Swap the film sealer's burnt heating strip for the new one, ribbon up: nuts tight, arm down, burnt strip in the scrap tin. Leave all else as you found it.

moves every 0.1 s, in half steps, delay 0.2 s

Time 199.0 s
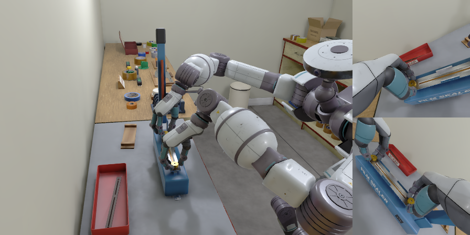C527 R492653521500600501418501443019t522540653i534578655m509581654e558613641 L502654466500600501591500541018t521461653i534423655m509422654e594628383

R502500496500576500500t501513496i499494498m500492498 L502500496500572500500t502476492i498511497m499508496
R501500498502590501500t501515496i499493498m500492497e470466448 L500498496502586501500t502477492i498512497m499509496
R500502500502594501500t502515495i499492497m500492497 L499498497502592501500i498513496
R498502499502594501500t503517494i498490496m499491496e462470422 L499498497502592501500t501478492i498514496m500509496e530514474
R499500502503588499500t503520493i498489496m499489496 L499498497504584502500e518506484
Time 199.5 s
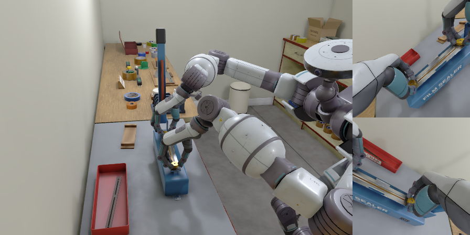C527 R493652520500600499400500495015t521543652i534577654m509580654e556609635 L503654466501600499599499490013t523458652i534423655m508425653e599630378

R501500503504556500500 L498496499504554502500
R501500503t503518494i498490497m500491497 L498496499502522501500
R502500505502504501500t504520493i497489497m500490496
hold
R501500503
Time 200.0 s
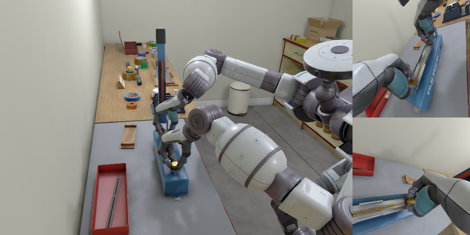C527 R493652520500600500410500544014t521543652i535576654m509579654e549604620 L503655465500600500583500444013t523458653i534423655m509426653e603632375

Rt502516495i498491497m499492497 Lt500482494i498511497m500506498
R501500503501498498500t501506498i499496499m500497499 L500496500500498500500t500493498i499504499m500502499
R502500501501496498500t500499500i501500500m500501500 Lt500501500i500499500m500500499
R501500503500498500500i500501500 Lm500499500
R501500503500498500500m500501500 L502498501500498500500i500499500
